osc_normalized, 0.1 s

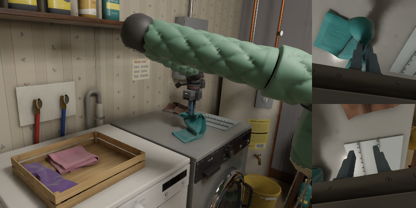R 776 -260 117, 0 0 -100, 6 -100 0, 38. L 665 -44 103, 0 0 -100, 1 -100 0, 9. Base. Camera 36 944 449, 64 -72 -26, -74 -67 4

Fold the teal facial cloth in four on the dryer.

[0.000, 0.000, 0.000, 0.000, 0.000, 0.000, 0.32, -0.004, -0.048, -0.028, 0.000, 0.000, 0.000, 0.86, 0.000, 0.000, 0.000]
